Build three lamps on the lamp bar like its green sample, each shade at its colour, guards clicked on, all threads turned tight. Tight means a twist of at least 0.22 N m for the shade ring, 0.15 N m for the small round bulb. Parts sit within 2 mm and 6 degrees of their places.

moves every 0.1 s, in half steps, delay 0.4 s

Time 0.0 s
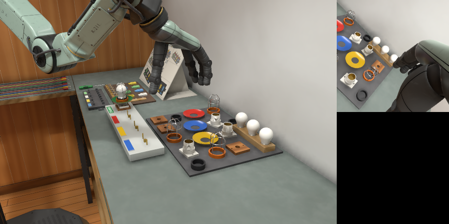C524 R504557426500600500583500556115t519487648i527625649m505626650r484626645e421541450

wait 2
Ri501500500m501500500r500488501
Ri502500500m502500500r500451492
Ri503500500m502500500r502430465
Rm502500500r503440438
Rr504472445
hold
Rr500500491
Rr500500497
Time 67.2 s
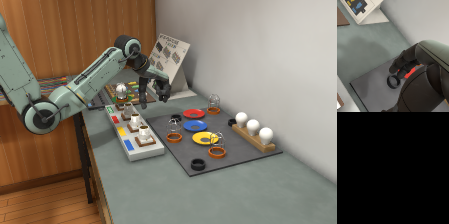C524 R490602511499600500573501569088t519503649i531610651m508610650r487548580e411580441

R569554484500520496500
R543560491500514496500
R520554495
R506536498
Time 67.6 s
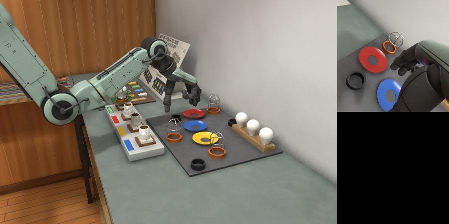C524 R517607504499600500587501550102t519496649i531617650m508616650r487548580e423575445

R500516500
hold
hold
hold
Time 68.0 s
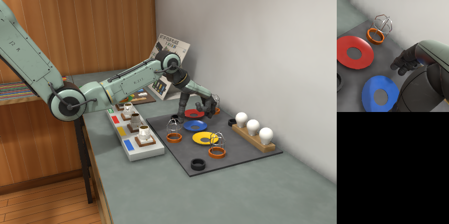C524 R523617503499600500590501544102t519496649i531617650m508616650r487548580e424575444

hold
hold
R500510500
R500522500502500498500
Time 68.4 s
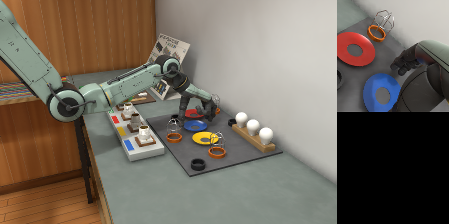C524 R523618503500600500590500545102t519496649i531617650m508616650r487548580e424575444

R500526500
R500524500t500501500m500499500
R500518500t500505500i500497500m500495500
R498514500t500508500i500493499m500492500
Rt500512500i500491499m500489500
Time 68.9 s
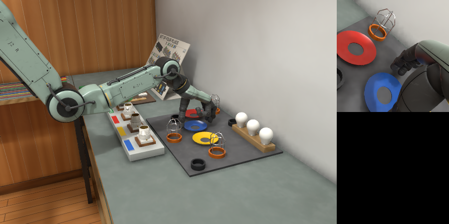C524 R523621503501600501589499545102t519496649i531617650m508616650r487548580e423575444

Rt501514500i500490499m500489500
Rt501507501i500500501m500498500
Rt501511501i500497501m500497500r500500498
Rt501514501i500496500m500495500r500500496
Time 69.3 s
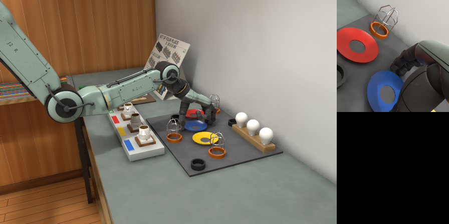C524 R523623503502600501589498545094t519497648i531610650m508611650r487548580e423575444

Rt501515501
Rr500500496
Rm500494500r500500497
R500512498i499496500r500500497
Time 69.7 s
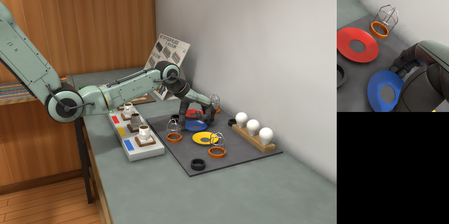C524 R523623503501600501589499545087t519501648i531607651m508608649r487548579e423575444

R500498498r500501497
R498478498498502502500
R492446494r500501497
R483420487
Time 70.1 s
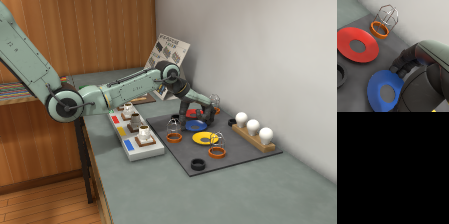C524 R523623503501600501589499545085t519502648i531606650m508607649r487548574e423575444

R468416474i500494501r500501497
R452420463
R437432450
R424444439t500512500r500501499
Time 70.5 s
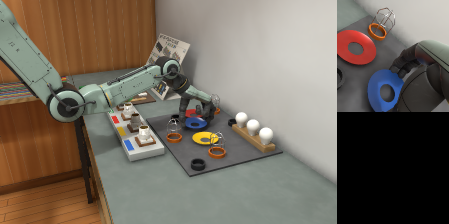C524 R522615502500600500590500544084t519504649i531607650m508607650r487550570e423575444

R412456430
R405466424
R403478422
R405492424
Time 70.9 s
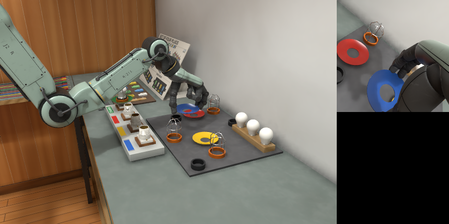C524 R511599493501600500590499544084t519504649i531607650m508607650r487550568e415579438

R416514432
R431534447
R458544467
R481544485
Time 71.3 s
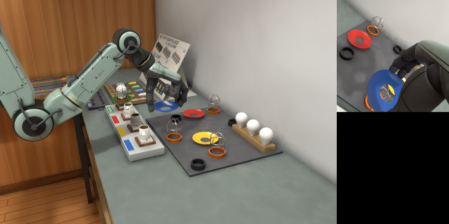C524 R488592475501600501590499544084t519504649i531607650m508607650r487551567e397584428

R494528496
hold
R500500500
hold
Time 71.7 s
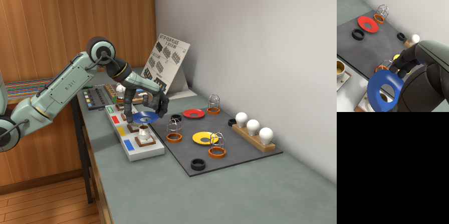C524 R478599467501600500590499544084t519504649i531607650m508607650r487551567e383585422

R500500498
R500502498
R500506498
R500508498
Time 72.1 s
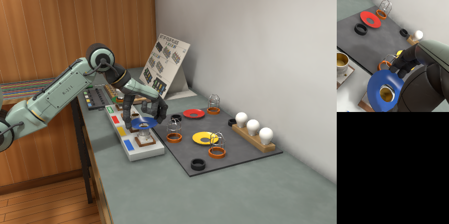C524 R477602467500600500590500544084t519504649i531607650m508607650r487551567e382585422

R500510498
R500510500
R500510500
R500510500
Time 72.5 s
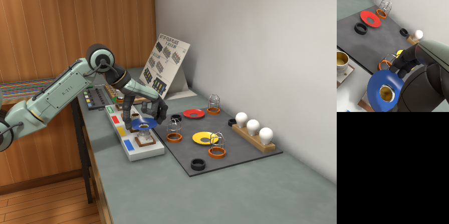C524 R477603467500600500590500544084t519504649i531607650m508607650r487551567e381585422

R498510500
R498510500
R500510500
R502510500
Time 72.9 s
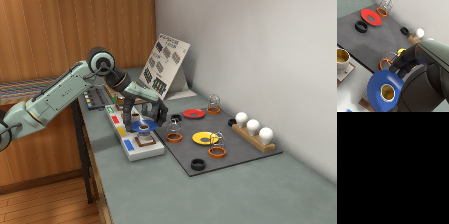C524 R477605466500600500590500544084t519504649i531607650m508607650r487551567e380585421

R500510500
R500510500
R500510500
hold
